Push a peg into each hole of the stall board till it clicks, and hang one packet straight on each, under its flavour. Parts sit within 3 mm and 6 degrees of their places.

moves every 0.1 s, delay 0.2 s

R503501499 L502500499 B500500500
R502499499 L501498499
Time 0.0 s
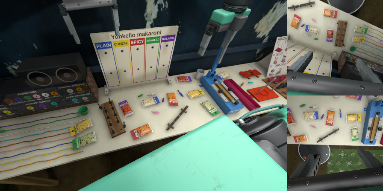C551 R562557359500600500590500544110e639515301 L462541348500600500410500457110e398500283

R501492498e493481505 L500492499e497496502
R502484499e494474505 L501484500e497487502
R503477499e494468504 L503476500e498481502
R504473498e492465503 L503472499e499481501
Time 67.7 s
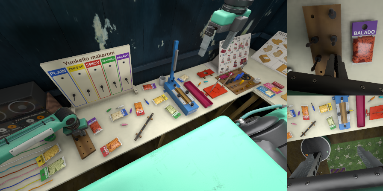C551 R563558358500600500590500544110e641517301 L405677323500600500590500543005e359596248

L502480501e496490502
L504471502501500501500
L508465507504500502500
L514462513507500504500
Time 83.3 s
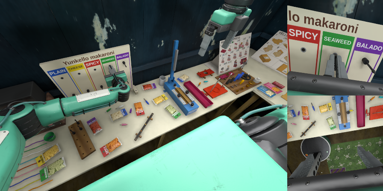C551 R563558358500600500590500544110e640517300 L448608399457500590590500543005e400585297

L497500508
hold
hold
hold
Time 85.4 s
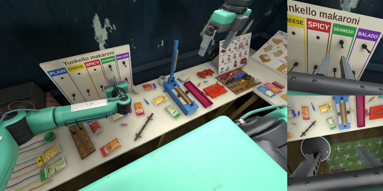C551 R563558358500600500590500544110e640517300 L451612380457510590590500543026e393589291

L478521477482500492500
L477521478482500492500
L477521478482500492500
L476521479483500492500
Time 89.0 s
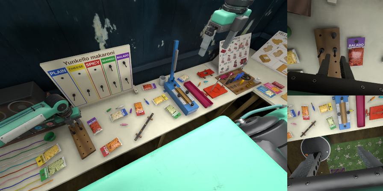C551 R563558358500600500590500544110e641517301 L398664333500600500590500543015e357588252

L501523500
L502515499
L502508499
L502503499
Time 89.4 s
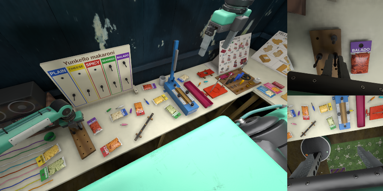C551 R563558358500600500590500544110e641517300 L398675333500600500590500543012e360593253

hold
L501501499500500500488
hold
hold
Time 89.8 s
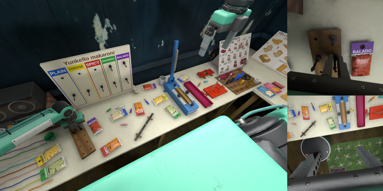C551 R563558358500600500590500544110e641517301 L398677333500600500590500543012e360594253

hold
hold
L501496499
L501490499
L502480500
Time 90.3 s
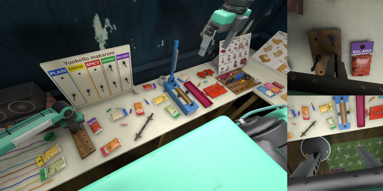C551 R563558358500600500590500544110e641517301 L398677333500600500590500543004e360594253

L503472501501500501500
L505465505504500502500
L508462508507500504500
L511463513511500506500
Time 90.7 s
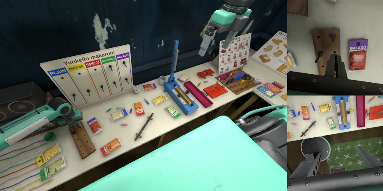C551 R563558358500600500590500544110e641517300 L398667333499600502590500543004e358591252

L514466516515500507500e498489504
L517469518517500508500
L517472518518500508500
L518474518518500509500
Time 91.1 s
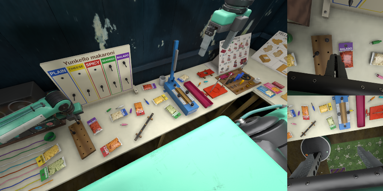C551 R563558358500600500590500544110e641517301 L402652339491598519590500543004e357585253

L518475518518500509500
L518477518518500509500
L518478518518500508500
L518479517518500508500
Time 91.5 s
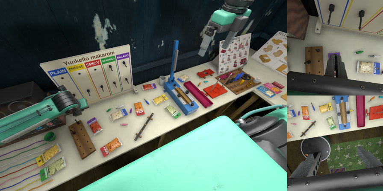C551 R563558358500600500590500544110e641517301 L409641347479587544590500543004e358584257

L519479517518500509500
L518480517518500509500
L518481518518500509500
L518482518518500508500
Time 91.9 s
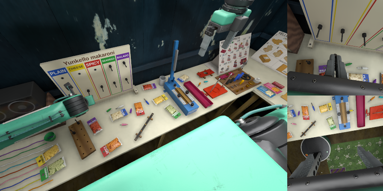C551 R563558358500600500590500544110e641517301 L416632355469570564590500543004e362585262

L518481518518500508500
L517480519518500509500
L517480519518500509500
L517480520518500509500
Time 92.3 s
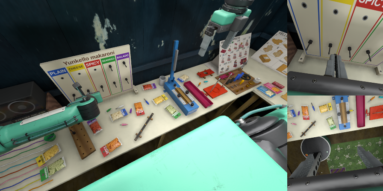C551 R563558358500600500590500544110e640517300 L423624363462547580590500543004e368589268

L517480521518500509500
L515479522517500508500
L513480523516500508500
L508483522513500506500
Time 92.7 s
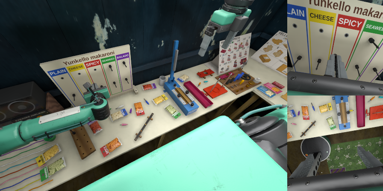C551 R563558358500600500590500544110e640517300 L429615371457520588590500544004e375591276

L505488520510501505500
L501493515506501503500e502495505
L499497509
L500499504
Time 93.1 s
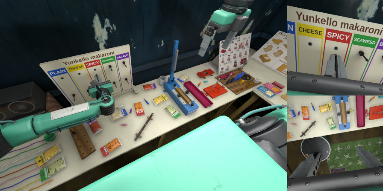C551 R563558358500600500590500544110e640517300 L432609381457501590590500543004e381591281

hold
hold
hold
hold
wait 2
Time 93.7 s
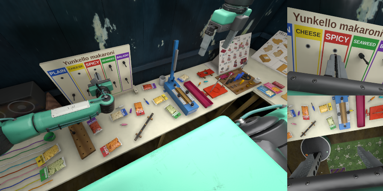C551 R563557358500600500590500544110e640517300 L431608382457500590590500543004e381589283

hold
L500500502
L498500505
L497500509
L496500511
L496499511
L497499509
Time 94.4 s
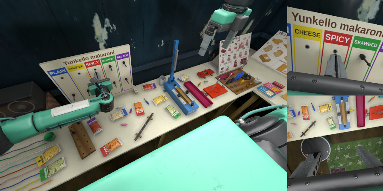C551 R563557358500600500590500544110e640517300 L430608385457500590590500543004e381589283

L498500508
L498501508
L497500508
L497500509
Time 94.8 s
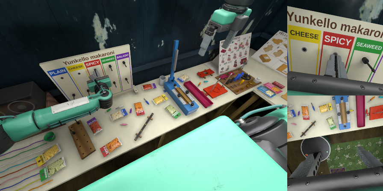C551 R563557358500600500590500544110e640517300 L428608389457500590590500543004e382588284

L497500508
L497500508
L498500506
hold
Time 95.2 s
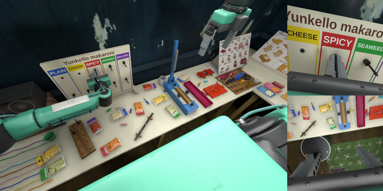C551 R563557358500600500590500544110e640517301 L427608392457500590590500543004e382588285

hold
hold
L500500502
L501500500500500500522
L501500499
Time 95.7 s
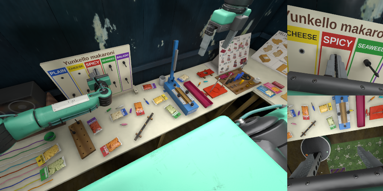C551 R563557358500600500590500544110e640517301 L427608392457500590590500543004e383588285

hold
hold
hold
L504500495
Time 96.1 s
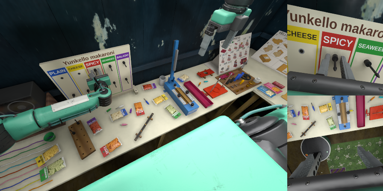C551 R563558358500600500590500544110e640517300 L427608392457500590590500543026e382588284

L506500490
L511501481
L514501471e494503493
L515503464498500499500
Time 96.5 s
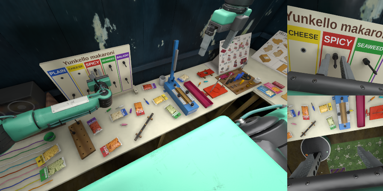C551 R563557358500600500590500544110e640517300 L428608389457500590590500543026e382588283

L512506461495500498500
L504512464491499496500
L496517468488499495500
L488520473485500493500
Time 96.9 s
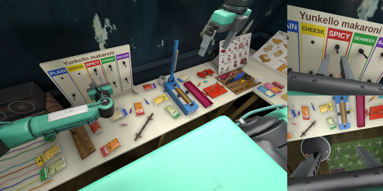C551 R563558358500600500590500544110e640517300 L433610374457506590590500543026e379590280

L484522475483500492500
L483522477483500492500
L483522478483500492500
L482521479482500492500e478490477
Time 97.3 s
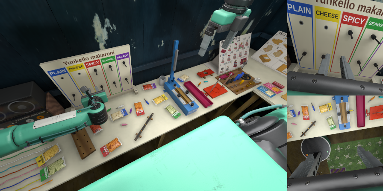C551 R563558358500600500590500544110e640517300 L427618363459530586590500543026e372591272

L482520480482500492500
L481520480482500492500
L482521480483500492500
L481520480483500492500
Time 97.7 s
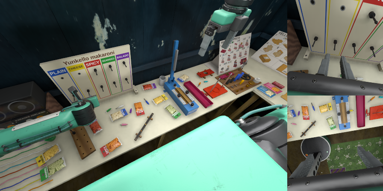C551 R563558358500600500590500544110e640517301 L419627354464555575590500543026e364588264

L481521481482500492500
L481521482482500492500
L481521481482500492500
L481522480482500492500
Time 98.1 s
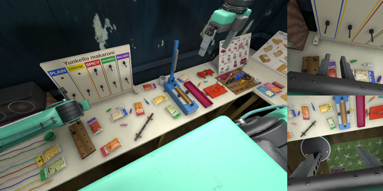C551 R563558358500600500590500544110e641517301 L410636347472576559590500543026e358585256

L481523480483500492500
L481524481483500492500
L482525480482500492500
L482526480482500492500
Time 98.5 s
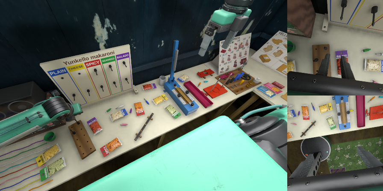C551 R563558358500600500590500544110e641517301 L402645339482591537591500542026e354582249

L482527479483500492500
L484525481484500492500
L487522483486500494500
L491516488490500496500
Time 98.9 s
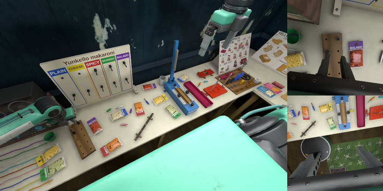C551 R563558358500600500590500544110e641517301 L393656330494599513591500542026e352582245

L495511492494500497500
L499505496
hold
hold
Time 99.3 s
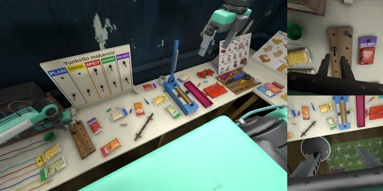C551 R563558358500600500590500544110e641517301 L389663326500600500591500543026e352583244

hold
L501505499
L501511499500500501488
L502519499
L502525500500500500497
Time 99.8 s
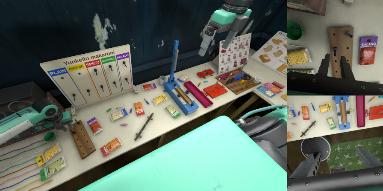C551 R563558358500600500590500544110e641517301 L389663326500600501591500543026e352584244

L501526499
L501523499
L502515499
L502508499
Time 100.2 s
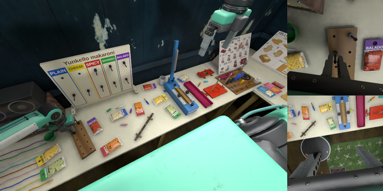C551 R563558358500600500590500544110e641517301 L389671326500600500590500543012e354588245

L501503500
L501501500500500501488
hold
L501502499
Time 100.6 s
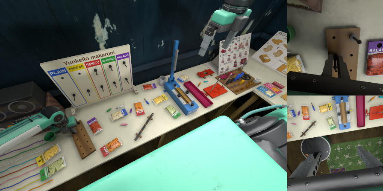C551 R563558358500600500590500544110e641517301 L389677326500600500591500542012e355590245

hold
L501501499
L501497499e501498505
L501491499
L501480500
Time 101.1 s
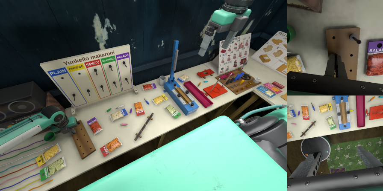C551 R563558358500600500590500544110e640517301 L389677326499600500591501542004e355590245

L502471501501500500500
L504464504504500502500
L506462507507500504500
L508464512511500506500
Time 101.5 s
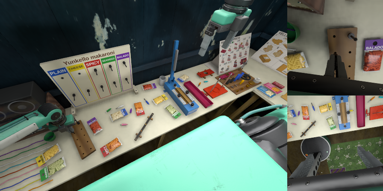C551 R563558358500600500590500544110e641517300 L389669326499600501591500543004e353586245

L511467516515500507500
L512469517517500508500
L513471517518500508500
L513474517518500508500
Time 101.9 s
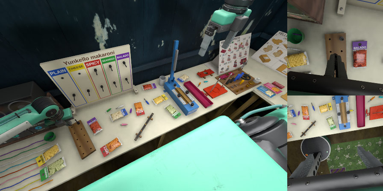C551 R563558358500600500590500544110e641517301 L392654331492598516590501543004e351581244

L513475517518500508500
L513477517518500509500
L513478516518500509500
L514479516518500509500
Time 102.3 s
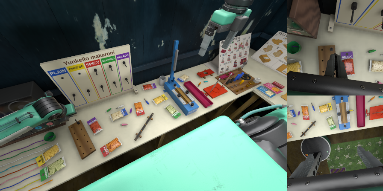C551 R563558358500600500590500544110e641517301 L396642338480589541590500543004e351580244

L513479516518500508500
L513480516518500508500
L513481517518500509500e506507509
L513481517518500509500
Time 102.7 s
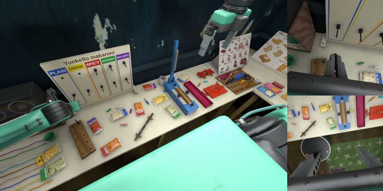C551 R563558358500600500590500544110e641517301 L401633345470573562590500543004e353583247

L513481517518500509500
L513481517518500508500
L512480518518500509500
L512479519518500509500
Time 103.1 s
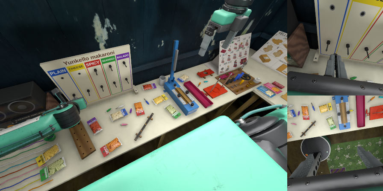C551 R563558358500600500590500544110e640517301 L406625353462550578590500543004e357586252

L511479520518500509500
L510480522517500508500
L508480522516500508500
L506483521513500506500
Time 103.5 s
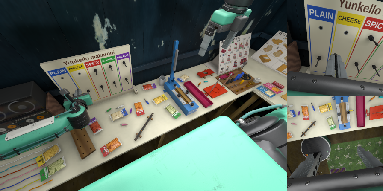C551 R563558358500600500590500544110e640517301 L410616361458523588590500543004e362591258

L503488519510500504500
L500493515506500503500e503497506
L499497509
L500499504
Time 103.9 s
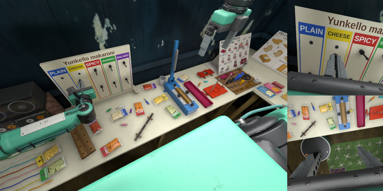C551 R563558358500600500590500544110e640517300 L412609370456503590590500544004e366592264

hold
hold
hold
L500500503
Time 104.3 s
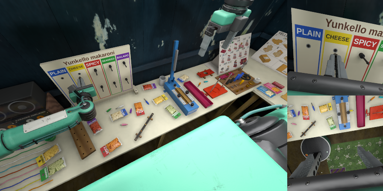C551 R563558358500600500590500544110e641517300 L411609373456500590590500544004e367592265

L498500506
L497500509
L497500511
L497500511
L497500509
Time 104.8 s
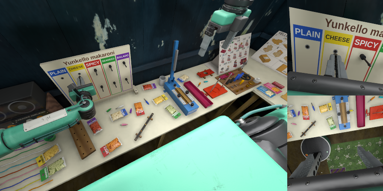C551 R563558358500600500590500544110e641517300 L410609375456500590590500544004e367591266

L497500508
L498500508
L497500508
L496500509
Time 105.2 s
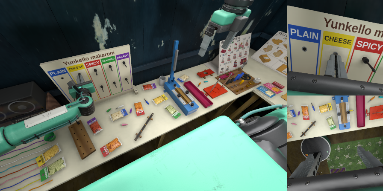C551 R563558358500600500590500544110e640517300 L408609379456500590590500544004e368591267

L497499508
L497500508
hold
hold
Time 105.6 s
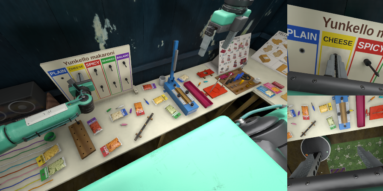C551 R563558358500600500590500544110e640517301 L407609383457500590590500543004e368590269

hold
L499499503
L501499500500500500522
hold
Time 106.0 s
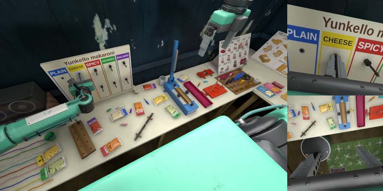C551 R563558359500600500590500544110e640517301 L407609383457500590590500543004e368591269

L501500500
hold
L503500497
L504500494
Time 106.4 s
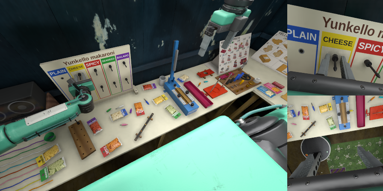C551 R563558358500600500590500544110e641517300 L407609382457500590590500543026e368590268

L506500490
L510500480e495500494
L515501470
L516505462498500499500
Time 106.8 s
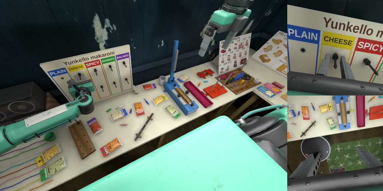C551 R563558358500600500590500544110e641517300 L408609380457500590590500543026e368591267

L514512458495500498500
L506521459490500496500
L499528462487500494500
L492533467484500492500
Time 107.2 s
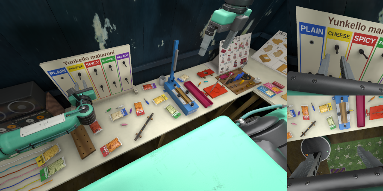C551 R563558358500600500590500544110e640517300 L413611366457504590590500543026e365592262

L489536470482500492500e484495474
L487536473482500492500e484491475
L486536475482500491500
L485537477482500491500
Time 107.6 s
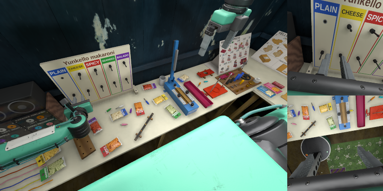C551 R563557358500600500590500544110e640517301 L410624352459528587590500543026e359593252

L484538478481500491500
L483541480481500492500
L483542482482500492500
L485541485484500492500
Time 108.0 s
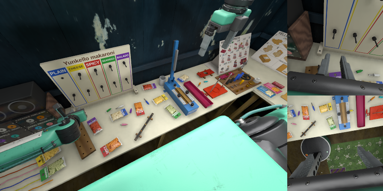C551 R563558358500600500590500544110e641517301 L403639342464555576590500543026e354590243

L487536487486500493500
L491527491490500496500
L494518494493500497500
L498509497
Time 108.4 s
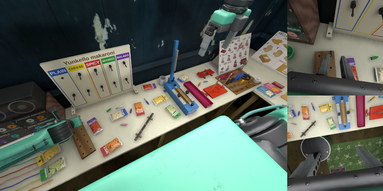C551 R563558358500600500590500544110e641517301 L396656335472574560590500543026e352589238

hold
hold
L501503501
L500508504
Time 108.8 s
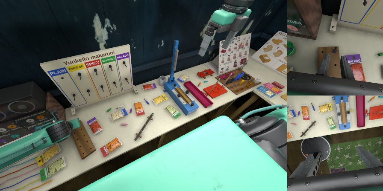C551 R563558358500600500590500544110e641517301 L394661334474579556590500543026e352589237

L498514508
L496519511500500501486
L495521513
L494521513
